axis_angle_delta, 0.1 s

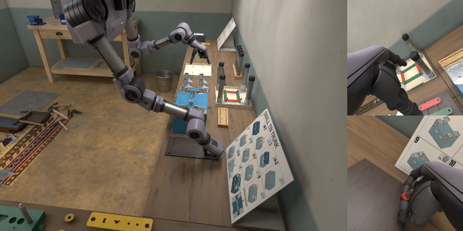R 564 -194 809, -6 16 -99, 99 10 -4, 4, tips 16 31 108, 22 57 110, 5 44 65, -12 42 57, -28 40 52. L 462 356 1084, 7 0 -100, -100 -7 -7, 68, tips 15 11 123, 26 -102 126, 5 -43 74, -11 -40 66, -27 -38 59. Base. Camera 492 -1092 1623, -11 83 -55, 99 14 0

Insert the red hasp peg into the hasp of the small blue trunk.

right position: 0.0 0.1 3.1; rotation: 0.80 0.56 0.21 1.2; gripper: 0.0; thumb: 0.1 0.4 -0.1; index: 0.0 -0.4 -0.2; middle: 0.0 0.0 0.0; ring: 0.0 -0.1 0.1; little: 0.0 -0.1 0.1
left position: 0.2 -2.6 0.9; rotation: -0.44 -0.60 -0.67 7.6; gripper: 5.4; thumb: 0.0 -1.3 0.1; index: -0.1 0.7 0.0; middle: 0.0 0.0 0.0; ring: 0.0 0.0 -0.1; little: 0.0 0.0 0.0
base: 0.0 0.0 0.0
